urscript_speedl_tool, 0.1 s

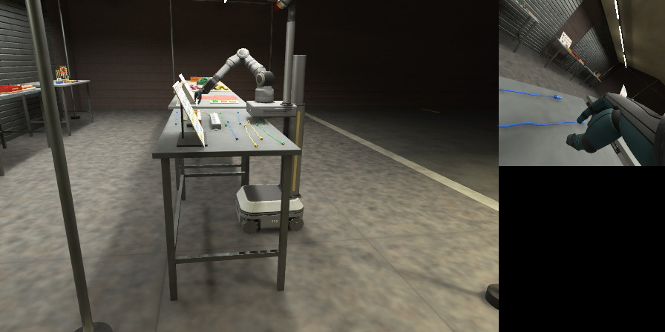R -383 283 2417, -24 95 21, -67 -32 67, 14, tips 13 21 105, 13 57 106, 6 37 63. Base. Camera 1203, 1 31 95, 100 -2 0

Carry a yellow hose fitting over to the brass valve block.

speedl(in_tool([-0.069, -0.057, 0.006, 0.05, -0.56, -0.73]), a=5)
rq_move(212)
set_thumb([0.000, 0.000, 0.000])
set_index([0.000, 0.000, 0.000])
set_middle([0.000, 0.000, 0.000])
set_base([0.000, 0.000, 0.00])
